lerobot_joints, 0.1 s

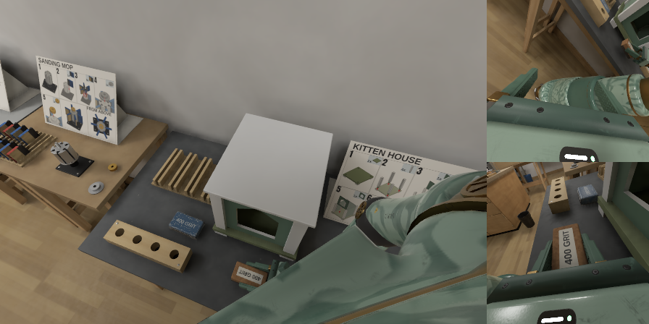R joints 23 28 -124 62 -67 -73 -8, 237 -141 850, 71 60 -36, 64 -77 0, 51. L joints -45 36 -2 77 -57 48 -118, 110 351 887, 54 -57 -62, -41 -82 40, 110. Torso joints 585. Base. Head -30 51. Camera 81 -38 1618, 55 -31 -78, -50 -87 0
{"right_j1.pos": 23.4, "right_j2.pos": 27.8, "right_j3.pos": -124.0, "right_j4.pos": 61.6, "right_j5.pos": -66.6, "right_j6.pos": -73.3, "right_j7.pos": -8.3, "right_grip.pos": 47, "left_j1.pos": -44.7, "left_j2.pos": 36.1, "left_j3.pos": -2.4, "left_j4.pos": 76.8, "left_j5.pos": -56.6, "left_j6.pos": 48.5, "left_j7.pos": -117.8, "left_grip.pos": 100, "t1.pos": 585.3, "forward.pos": 0.0, "left.pos": 0.0, "turn_left.pos": 0.0, "pan.pos": -29.9, "tilt.pos": 50.9}

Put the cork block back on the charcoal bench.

{"right_j1.pos": 20.5, "right_j2.pos": 23.6, "right_j3.pos": -123.5, "right_j4.pos": 51.8, "right_j5.pos": -68.1, "right_j6.pos": -73.5, "right_j7.pos": -3.0, "right_grip.pos": 38, "left_j1.pos": -44.7, "left_j2.pos": 36.0, "left_j3.pos": -2.4, "left_j4.pos": 76.8, "left_j5.pos": -56.6, "left_j6.pos": 48.5, "left_j7.pos": -117.9, "left_grip.pos": 100, "t1.pos": 585.3, "forward.pos": 0.1, "left.pos": -0.1, "turn_left.pos": 0.0, "pan.pos": -29.9, "tilt.pos": 50.9}
